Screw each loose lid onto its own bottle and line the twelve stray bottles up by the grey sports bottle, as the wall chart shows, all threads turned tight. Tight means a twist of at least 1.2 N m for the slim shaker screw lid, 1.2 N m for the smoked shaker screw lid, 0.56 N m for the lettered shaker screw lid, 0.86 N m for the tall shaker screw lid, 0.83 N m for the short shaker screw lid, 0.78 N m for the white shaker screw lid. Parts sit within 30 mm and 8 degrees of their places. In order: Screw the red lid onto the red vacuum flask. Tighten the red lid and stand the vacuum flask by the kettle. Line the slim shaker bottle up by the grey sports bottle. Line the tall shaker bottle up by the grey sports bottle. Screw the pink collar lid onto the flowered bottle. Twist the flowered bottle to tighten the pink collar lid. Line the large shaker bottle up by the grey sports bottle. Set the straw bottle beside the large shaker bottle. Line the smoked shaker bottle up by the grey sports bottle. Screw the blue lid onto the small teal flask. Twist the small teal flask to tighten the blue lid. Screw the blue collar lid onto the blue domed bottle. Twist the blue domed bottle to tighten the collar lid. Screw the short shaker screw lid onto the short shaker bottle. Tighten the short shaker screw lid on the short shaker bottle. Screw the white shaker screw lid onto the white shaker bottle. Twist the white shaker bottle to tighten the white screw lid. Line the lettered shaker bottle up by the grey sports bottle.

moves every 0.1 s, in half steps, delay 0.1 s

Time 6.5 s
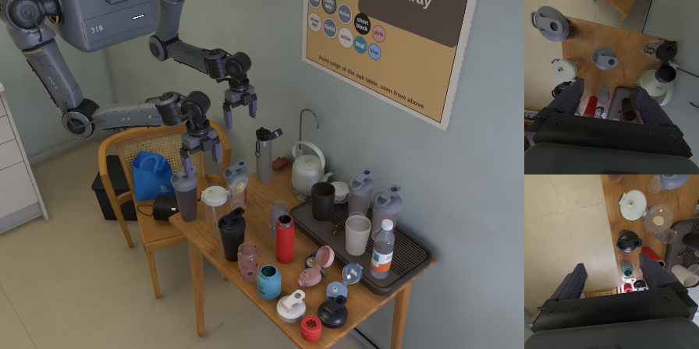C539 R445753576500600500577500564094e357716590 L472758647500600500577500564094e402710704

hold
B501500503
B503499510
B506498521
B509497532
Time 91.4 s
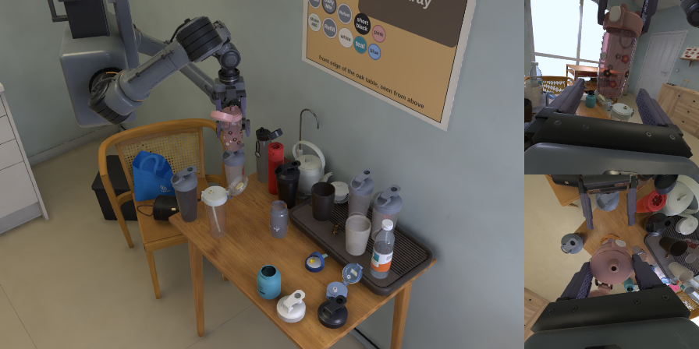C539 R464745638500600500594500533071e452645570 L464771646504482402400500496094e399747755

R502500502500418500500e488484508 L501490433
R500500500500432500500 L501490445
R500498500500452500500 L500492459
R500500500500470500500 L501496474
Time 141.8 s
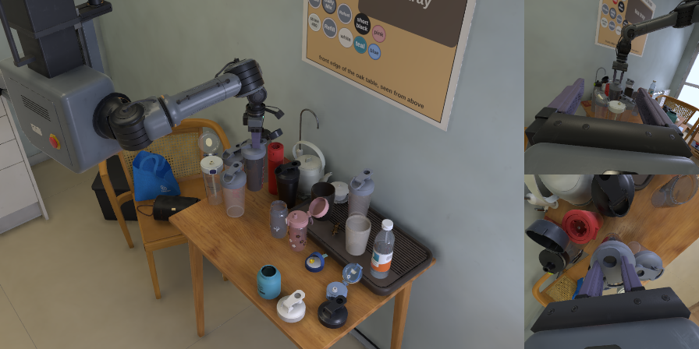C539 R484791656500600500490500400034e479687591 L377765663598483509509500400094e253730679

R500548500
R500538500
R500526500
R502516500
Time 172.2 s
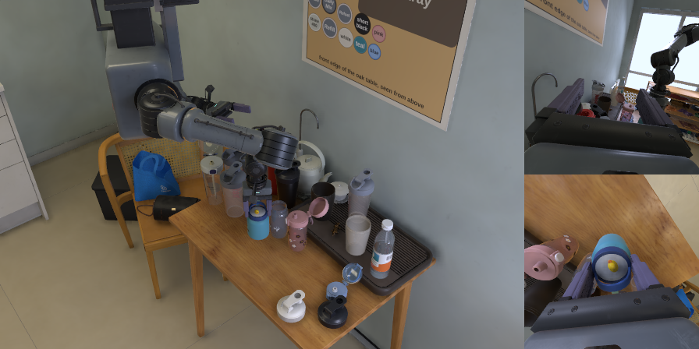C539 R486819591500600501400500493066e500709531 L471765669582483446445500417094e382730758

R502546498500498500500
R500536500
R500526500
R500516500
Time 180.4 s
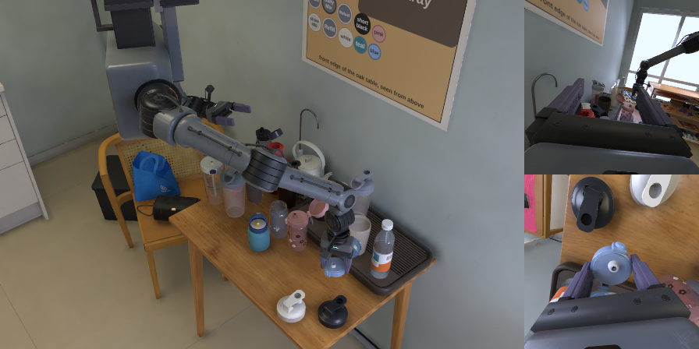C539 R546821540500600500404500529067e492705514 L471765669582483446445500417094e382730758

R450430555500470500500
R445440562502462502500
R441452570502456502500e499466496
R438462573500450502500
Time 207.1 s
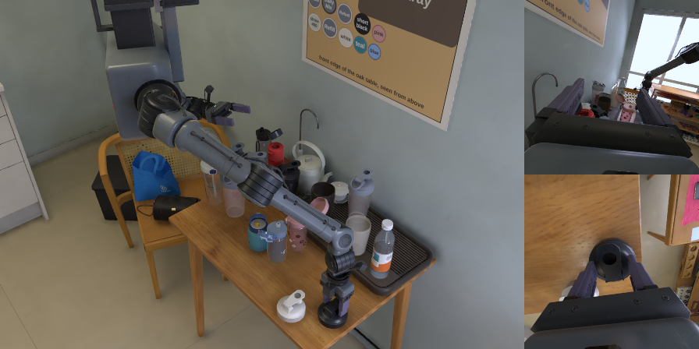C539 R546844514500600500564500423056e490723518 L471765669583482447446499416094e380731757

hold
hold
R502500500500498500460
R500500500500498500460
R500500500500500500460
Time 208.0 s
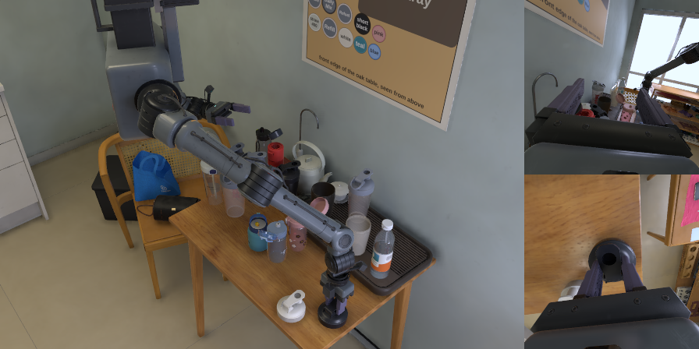C539 R546844514500600500564500423034e490723518 L471765669583482447446499416094e380731757

R500500500500500500490
R500500500500500500490
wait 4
R500488500
R500476500
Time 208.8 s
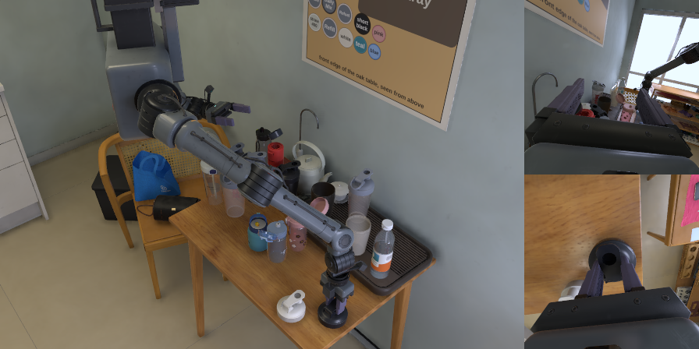C539 R546843514500600500564500423034e490722517 L471765669583482447446499416094e380731757

R500458498500498500500
R500440502500494500500
R501420506500488500500
R501406515500482502500
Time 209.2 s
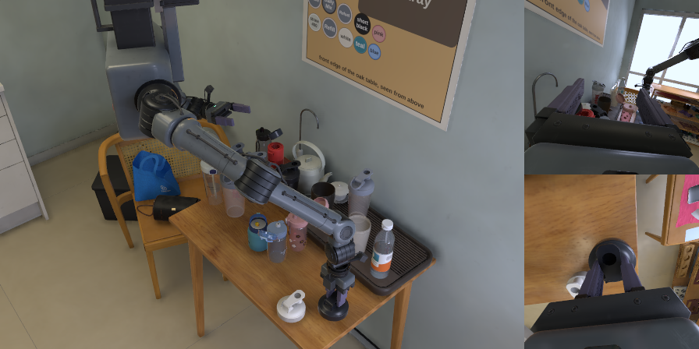C539 R546830515501600500568499427034e488712510 L471765669583482446446499416094e380731757

R500400529500476502500 L500500500
R500402541500472500500
R499410555500470500500e496444489
R498420569500470502500
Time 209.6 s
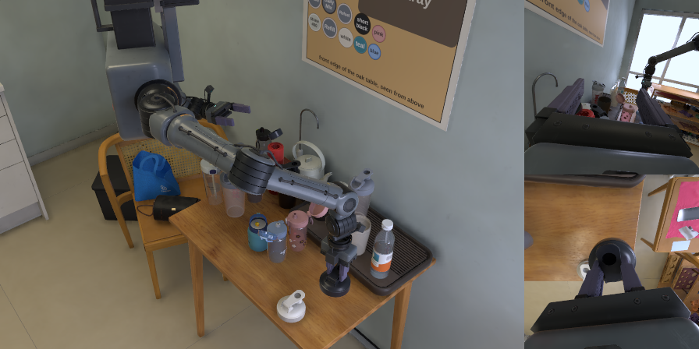C539 R546811522501600500580499440033e486702505 L471765669583482446446499416094e380731757

R500430582500468502500
R500442590500466502500
R501452596500464502500
R500462602502464500500
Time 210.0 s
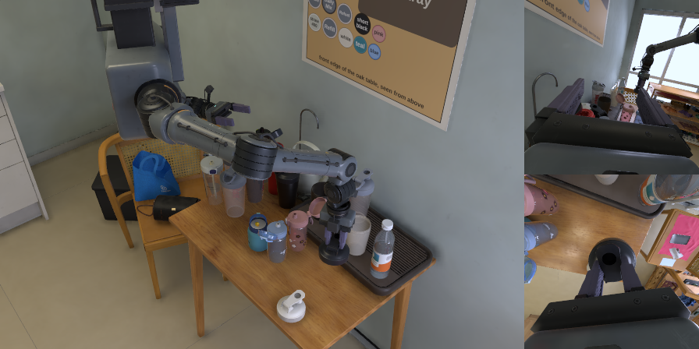C539 R546795543500600499594499465033e489692510 L471765669583482447446499416094e380731757

R499470604502464500500
R499478606500466500500e536482556
R501484608500468500500e539482569
R503488609500468500500
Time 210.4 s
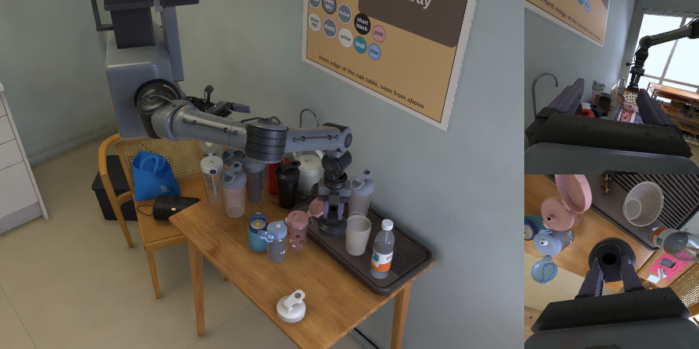C539 R545790567501600500600499491033e497688522 L471765669583482447446499416094e380731757

R501494606500470500500
R499496606500472500500
R499500598502478500500
R501500584502484500500
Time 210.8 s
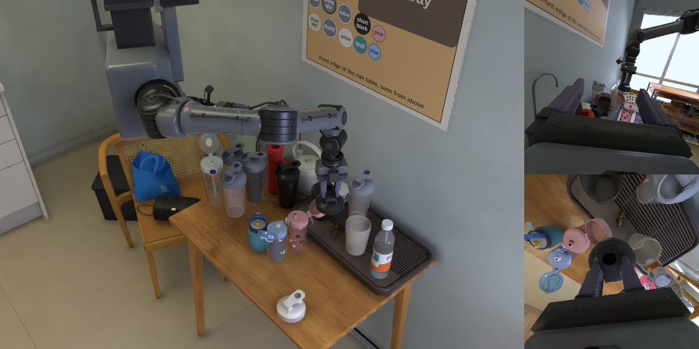C539 R545789590500600500599500512033e503687538 L471765669583482447446499416094e380731757

R501500557500490500500
R501500535500494500500
R501502516
R499500504
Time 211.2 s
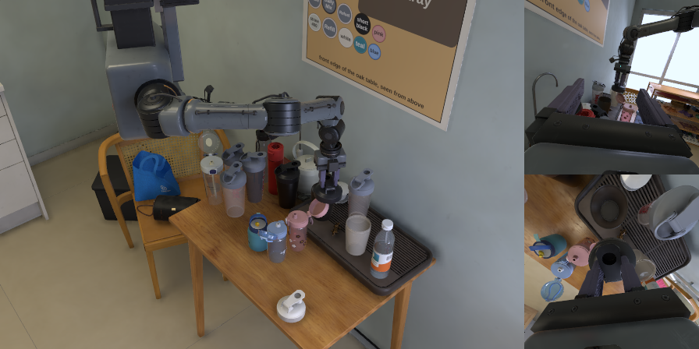C539 R545789599500600500599500517033e505688545 L471765669583482447446499416094e380731757

hold
hold
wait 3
R498496508500500498500
R494492519501498494500
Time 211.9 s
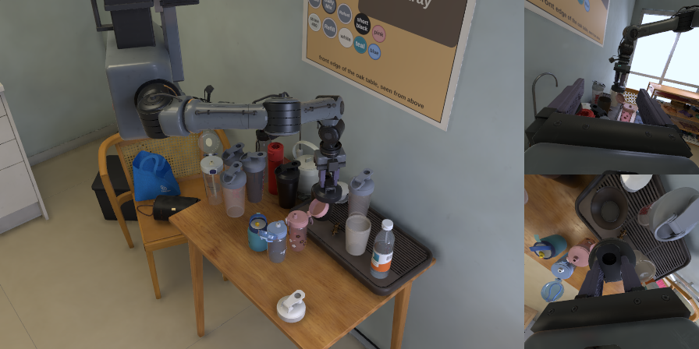C539 R545789599500600500599500517033e505688545 L471765669583482447446499416094e380731757

R490484539500498488500
R485478554501500484500
R482478568504500478500
R482486570505500475500
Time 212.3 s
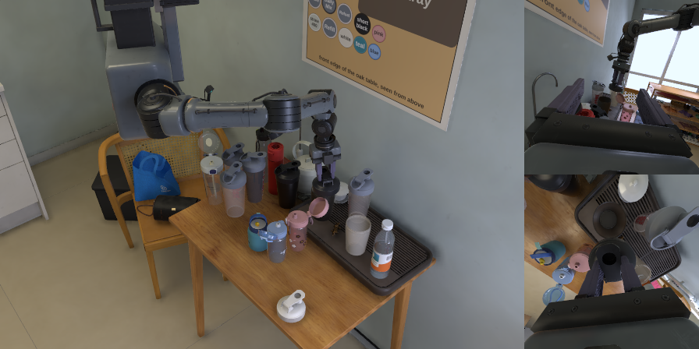C539 R542785608510599502598489518033e505686548 L471765669583482447446499416094e380731757

R483508562504500478500
R486528548503500484500
R492548529
R495558513501498496500
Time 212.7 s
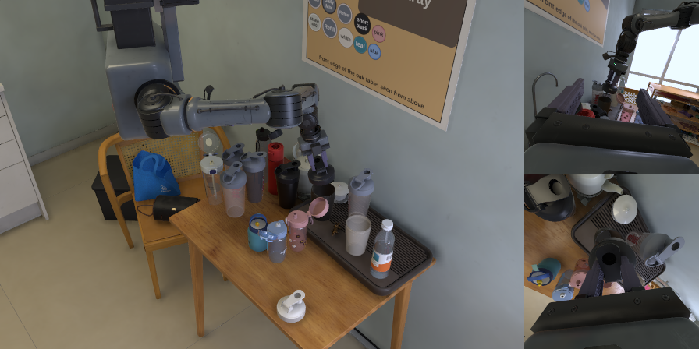C539 R539789621525597504595475517033e506689554 L471765669583482447446499416094e380731757

R499552504e503526515
R502540500
R504528501
R502520498
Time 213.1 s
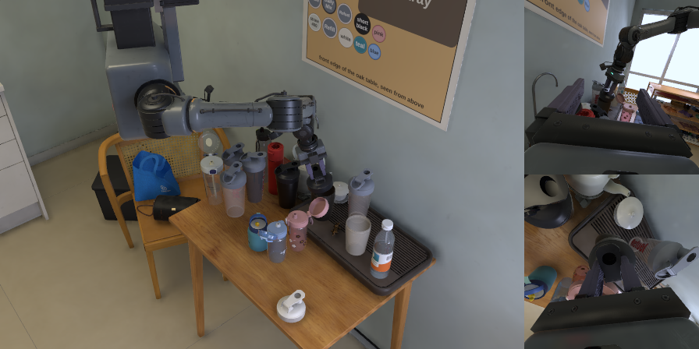C539 R539799622526597505595474518033e507694556 L471765669583482447446499416094e380731757

R500512498
R500508500
R506506501
R512504502
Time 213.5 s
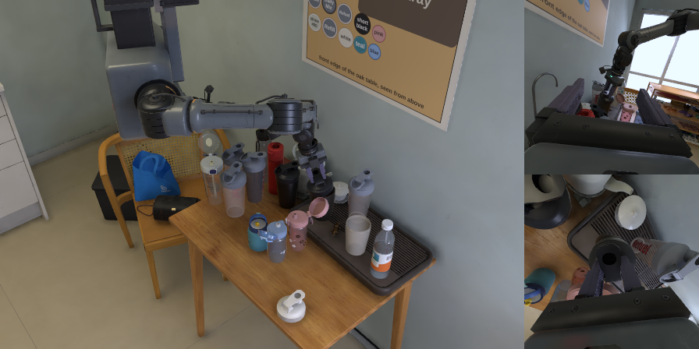C539 R539802622526597505595474518033e507696557 L471765669583482447446499416094e380731757

R514502503
R514500503500502502500
R514504503498500512500
R514506503496500522500
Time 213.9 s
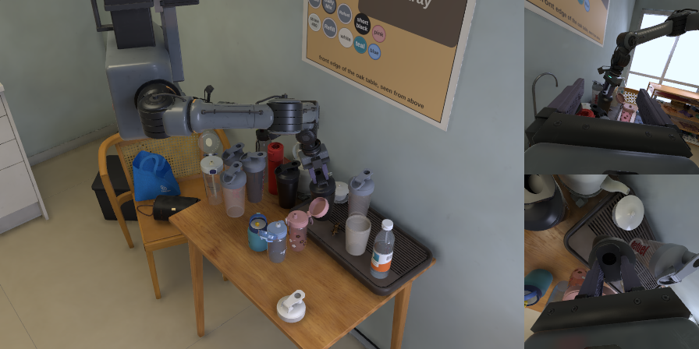C539 R542803622525597504595475518033e507696558 L471765669583482447446499416094e380731757

R512506502495500525500
R510508502495500525500
R506508501496500520500
R502506500497500514500
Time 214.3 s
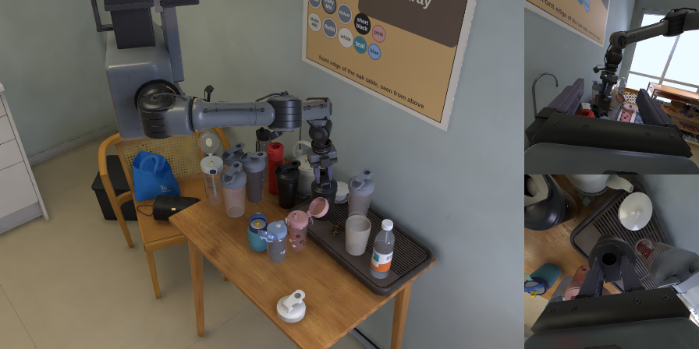C539 R544804623505600500598495518033e507699568 L471765669583482447446499416094e380731757

hold
hold
hold
R498508500
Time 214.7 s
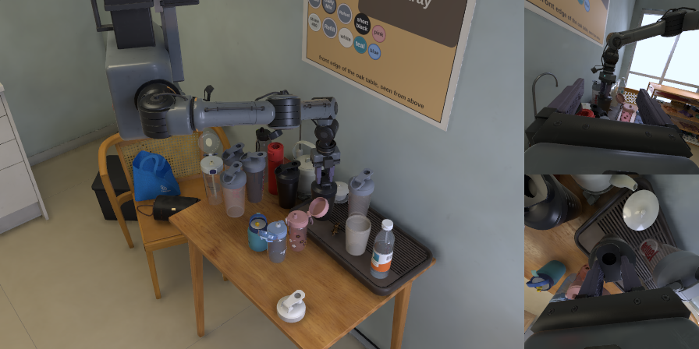C539 R544805623501600499598499519033e507700570 L471765669583482447446499416094e380731757

R498518500
R498520500
R498518500500504500500
R498520500500520500500
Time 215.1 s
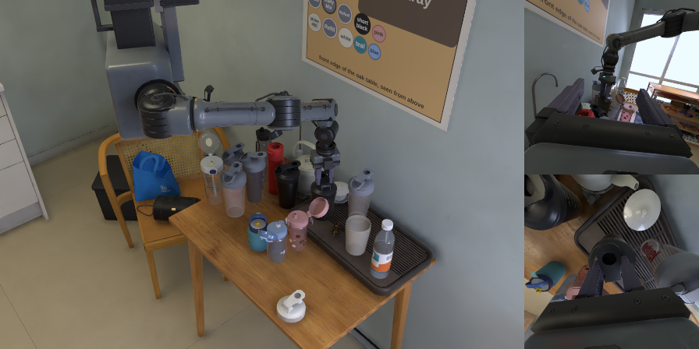C539 R544806623500600499598500518034e506701570 L471765669583482447446500416094e380731757

R500520498500540498500
R500520498500564498500
R501520496500582498500
R501520496500590500500
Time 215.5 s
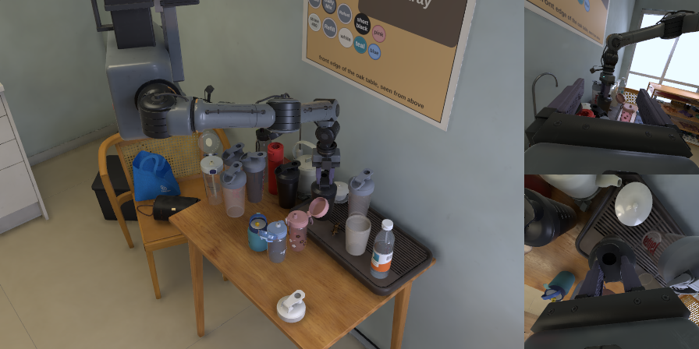C539 R545806623500600500599500489034e506703569 L471765669583482447446499416094e380731757

R501520494500594500500
R499520494498594500500
R498520491498592502500
R498520491500592502500
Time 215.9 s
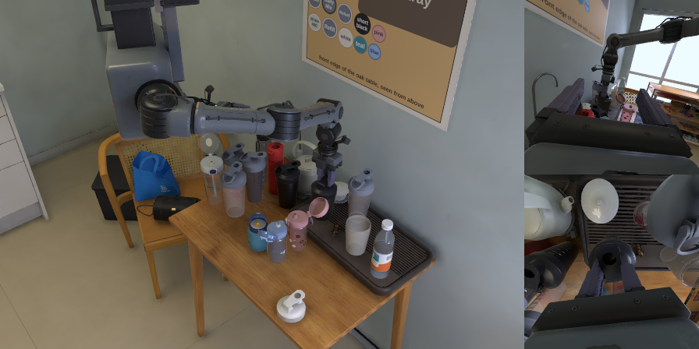C539 R546807622501600500564500423033e506710568 L471765669583482447446500416094e380731757

R496520491500594500500
R494520491500594502500
R494520491500590502500
R494520491500574502500
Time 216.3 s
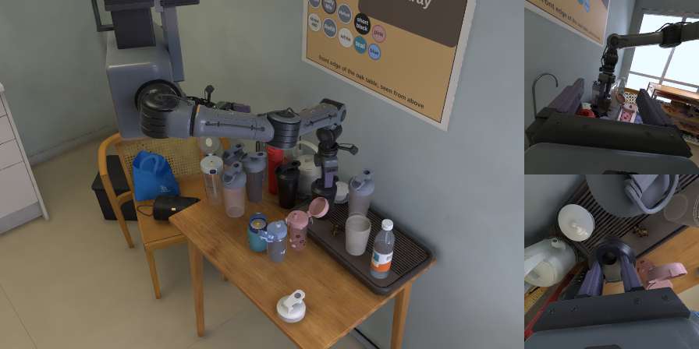C539 R547807621501600500499500400033e505714566 L471765669583482447446500416094e380731757

R492520490500552502500
R491520492500530502500
hold
hold
